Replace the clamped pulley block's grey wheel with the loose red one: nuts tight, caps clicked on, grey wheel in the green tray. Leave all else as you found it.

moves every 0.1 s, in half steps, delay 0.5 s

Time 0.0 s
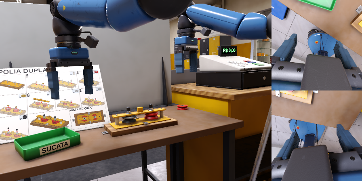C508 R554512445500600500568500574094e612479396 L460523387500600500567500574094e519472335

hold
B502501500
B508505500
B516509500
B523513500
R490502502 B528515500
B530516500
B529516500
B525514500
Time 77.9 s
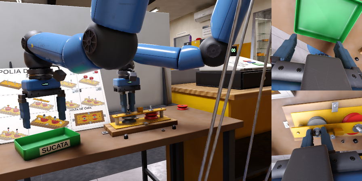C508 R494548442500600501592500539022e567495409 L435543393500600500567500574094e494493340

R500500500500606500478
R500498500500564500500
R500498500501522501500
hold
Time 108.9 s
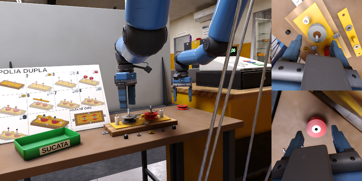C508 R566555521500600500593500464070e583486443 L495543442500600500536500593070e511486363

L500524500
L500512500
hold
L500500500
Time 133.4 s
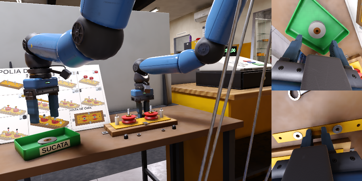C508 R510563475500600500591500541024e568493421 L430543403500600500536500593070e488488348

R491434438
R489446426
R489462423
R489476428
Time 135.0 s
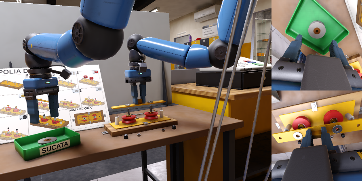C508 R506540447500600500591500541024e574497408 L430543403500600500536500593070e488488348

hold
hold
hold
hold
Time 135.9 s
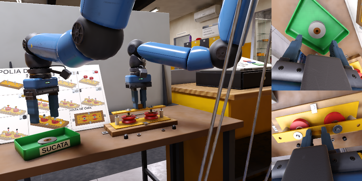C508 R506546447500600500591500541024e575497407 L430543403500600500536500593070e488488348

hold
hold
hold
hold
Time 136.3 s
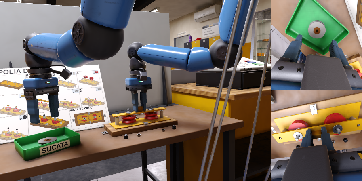C508 R506549447500600500591500541024e575497407 L430543403500600500536500593070e488488348

R500500500
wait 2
R500490500
R500478500
R501470499
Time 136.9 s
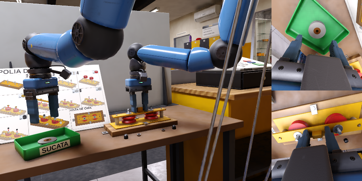C508 R506549447500600500591500541039e575497407 L430543403500600500536500593070e488488348

R500468494500496500486
R499478472500476500500
R497492444500452500500
R496510421500428500500
R495526410500412500500
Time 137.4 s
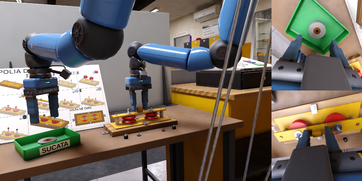C508 R506547447500600500591500541039e575497407 L430543403500600500536500593070e488488348

R496538418500406500500
R497544435500408500500
R498542458497422500500
R499536477497440500500
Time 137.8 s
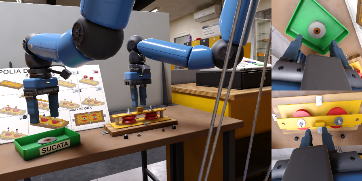C508 R505542440500600500582500557025e576498405 L430543403500600500536500593070e488488348

R501520490500466500500
R501506499
hold
R500498500499500501500
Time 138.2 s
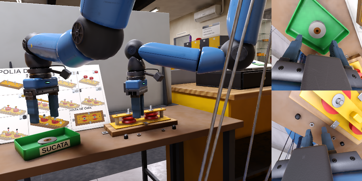C508 R504550423500600501526499597025e581499400 L430542403500600500536500593070e488488348

hold
hold
R500514500
R500530500
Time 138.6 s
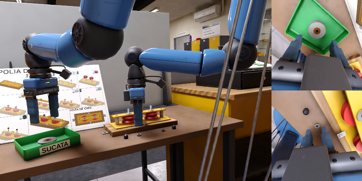C508 R504555420500600500497500600025e582499400 L430543403500600500536500593070e488488348

R500538500
R500538500
R500530500
R500516500
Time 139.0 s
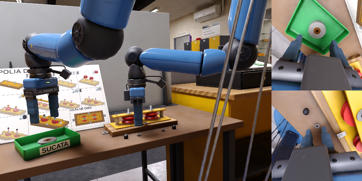C508 R504555420499600500497500600025e582499400 L430543403500600500536500593070e488488348

R500506500
hold
R500500500
R500500500500500500475
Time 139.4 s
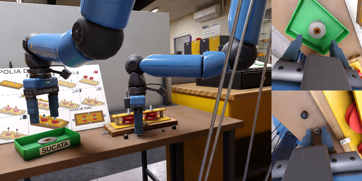C508 R504563420500600500497500600025e582499400 L430543403500600500536500593070e488488348

hold
hold
hold
hold
hold
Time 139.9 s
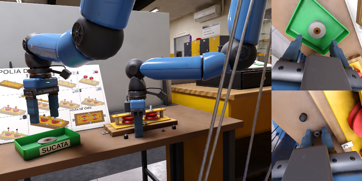C508 R504565420499600500497500600025e581499400 L430543403500600500536500593070e488488348

hold
hold
R500492500
R500482500500496500500
R500474500500476500500
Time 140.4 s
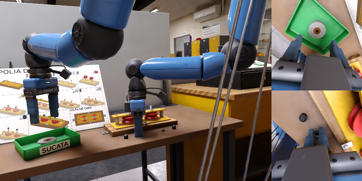C508 R504565420499600500497500600013e581499400 L430543403500600500536500593070e488488348

R497466503500452500500
R495454512501430499500
R491444522501414499500
R486444530500408500500
R481448539500406500500
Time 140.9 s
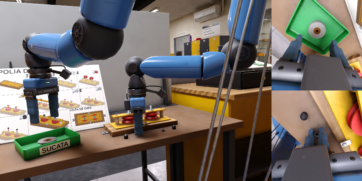C508 R504563420499600500493500600013e582499400 L430543403500600500536500593070e488488348

R480456546500406500500
R477464552500406500500
R477476552501406499500
R480486546501410499500
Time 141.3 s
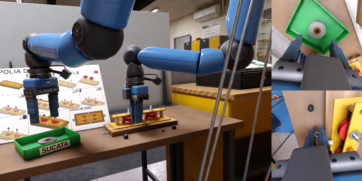C508 R502552423500600500440500580012e580498401 L430543403500600500536500593070e488488348

R486496536500424500500
R490502526500440500500
R494502513501466501500
hold
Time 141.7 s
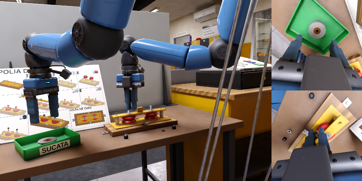C508 R498543434500600499402500521012e572497405 L430543403500600500536500593070e488488348

hold
R500506503
R499512504
R500514503
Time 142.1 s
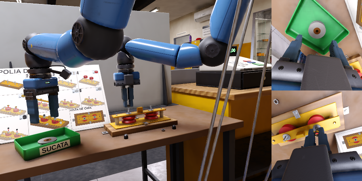C508 R495542442501600500405501469013e567495409 L430543403500600500536500593070e488488348

R500516500
R501516499
R501522499
hold
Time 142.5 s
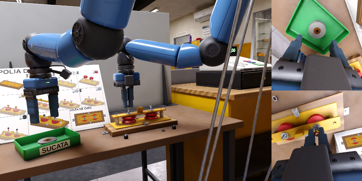C508 R494543442500600500405500467013e567495409 L430543403500600500536500593070e488488348

hold
hold
R500492500
R500480500
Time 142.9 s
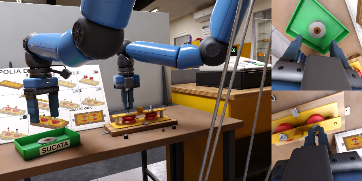C508 R494545442500600500405500468013e567495409 L430542403500600500536500593070e488487348

R500482497
R501494496
R503506497
R501514499
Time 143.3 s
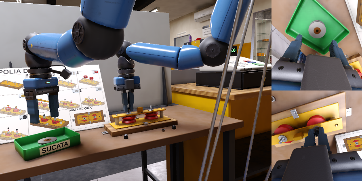C508 R495547442500600500405500468013e567495409 L430542403500600500536500593070e488488348

R500516500
R501520499
hold
hold
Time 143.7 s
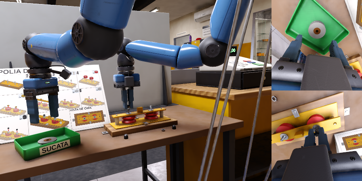C508 R495544442500600500405500468013e567495409 L430543403500600500536500593070e488488348

R500492497
R500478497
R500480500
R499494504
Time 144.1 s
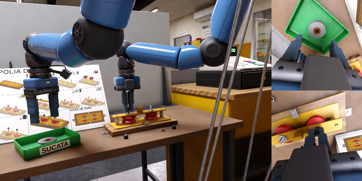C508 R495547442500600500405500468013e567495409 L430542403500600500536500593070e488487349

R499506504
R499512501
R500516500
R500516500
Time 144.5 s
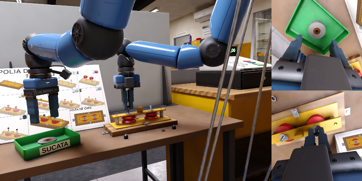C508 R494544442500600500405500468013e567495409 L430543403500600499536500593070e488488348

R500510500
hold
hold
hold
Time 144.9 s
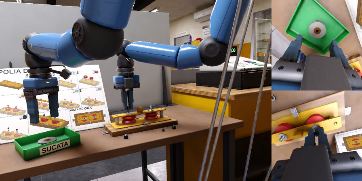C508 R494546443500600500405500468013e566495409 L430542403500600500536500593070e488488348

R500494500
R500482500
R501484499
R506494497
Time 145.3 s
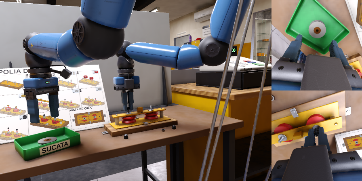C508 R494546443500600500405500468013e566495409 L430542403500600500536500593070e488487348

R506506497
R503512500
R500516500
R500516500
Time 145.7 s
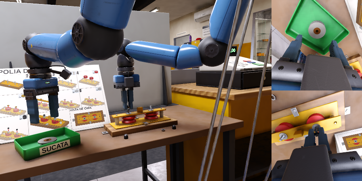C508 R494544443500600500405500468013e566495409 L430543403500600500536500593070e488488348

R501512499
hold
hold
hold
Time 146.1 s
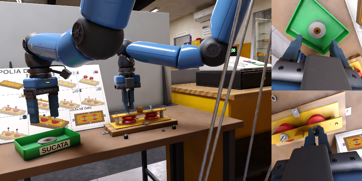C508 R495546442500600500405500468013e567495409 L430542403500600500536500593070e488488348

R501492501
R501478501
R499480499
R494494497
R497508497
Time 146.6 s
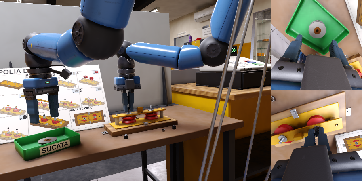C508 R495547442500600500405500468013e567495409 L430542403500600500536500593070e488487348

R499514499
R500516500
R500516500
R500514497
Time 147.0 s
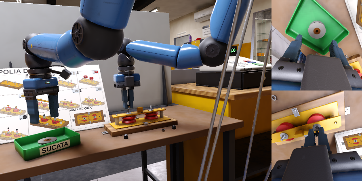C508 R494544442500600500405500468013e567495409 L430543403500600500536500593070e488488349

hold
hold
R498494496
R498482496
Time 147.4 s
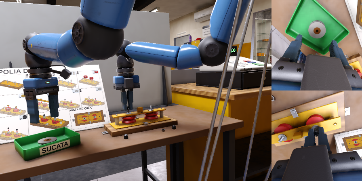C508 R494546442500600500405500468013e566495409 L430542403500600500536500593070e488487348

R501482496
R505494494
R507506495
R504514498
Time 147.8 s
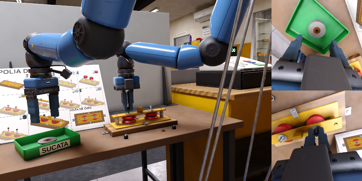C508 R494546442500600501405500468013e566495409 L430542403500600500536500593070e488487349

R500516500
R500520500
R500522500
hold
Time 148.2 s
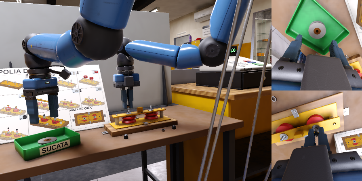C508 R494544441500600500405500468013e567495409 L430543403500600500536500593070e488488348

hold
hold
R503492500
R500474500
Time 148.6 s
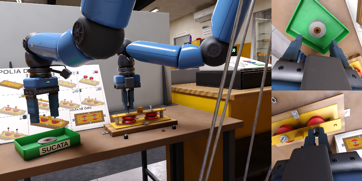C508 R495545441500600500405500468013e567495409 L430542403500600500536500593070e488487348

R497478506
R496494510
R498508509
R499514504
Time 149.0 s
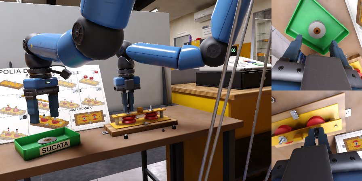C508 R495547441500600500405500468013e567495409 L430543403500600500536500593070e488488349

R499516501
R500516500
R501508499
hold
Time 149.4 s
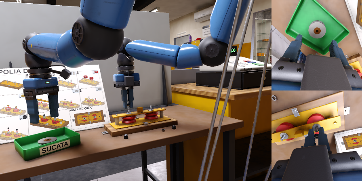C508 R494544442500600500405500468013e566495409 L430542403500600500536500593070e488488348

hold
R500502500500548500500
R500502500500596500500
R501502499500612500500
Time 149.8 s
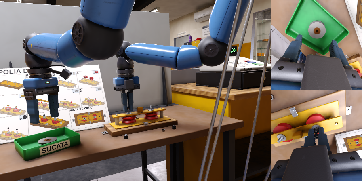C508 R494547443500600500405500468013e566495409 L430543403500600500536500593070e488488348

R500502497499614501500
R497502497499614501500
R496502499500614500500
R493502499500616500500
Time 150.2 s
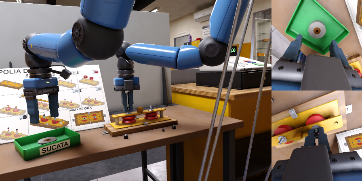C508 R494547443500600500402500482013e566495409 L430543403500600500536500593070e488488348

R492502500500616503500
R490504502500614503500
R492504503500614500500
R493504505501616501500
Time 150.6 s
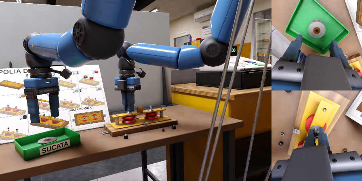C508 R495547443500600500422500563013e567495409 L430542403500600500536500593070e488488349

R493506505501616501500
R495506506501614501500
R497502506501614501500
R497500506501616501500
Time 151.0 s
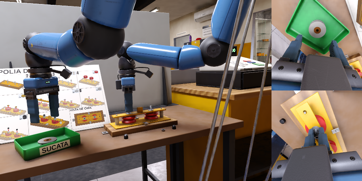C508 R495547442500600500498500600013e567495409 L430542403500600500536500593070e488488348

R496498507501616501500
R495498506501616501500
R495498506501614501500
R495498506501614501500
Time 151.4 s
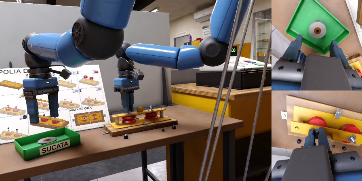C508 R494548442501600500575500566013e567495409 L430542403500600500536500593070e488488348

R495500506501616501500
R495500506504616501500
R495500506504614501500
R493500507501614501500
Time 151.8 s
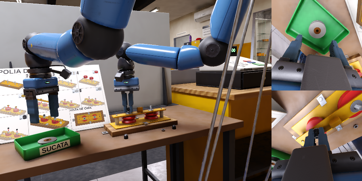C508 R495548442501600500599499484013e567495409 L430542403500600500536500593070e488488348

R493500507501608501510
R493500507501568501500
hold
hold
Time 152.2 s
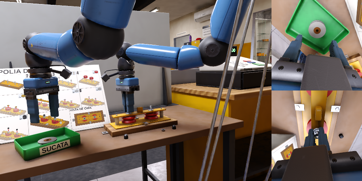C508 R495548442501600500552499414013e567495409 L430542403500600500536500593070e488488348

hold
hold
R500498500501494501500
R500498500501454501500
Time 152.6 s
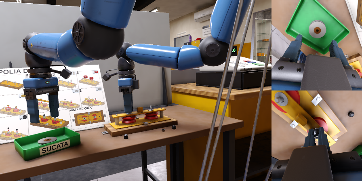C508 R495548442501600499483499401013e567495409 L430542403500600500536500593070e488488348

R501498501500408500500
R501498501500390500500
R500500503500386500500
R502500504500386500500
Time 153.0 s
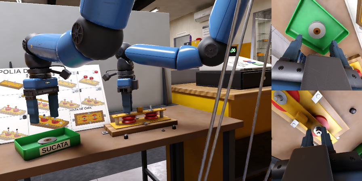C508 R494548443501600499482499402023e566495410 L430543403500600500536500593070e488488349

R503500503500386500500
R500500503501386501500
R499500501501388501500
R500500500500386500500
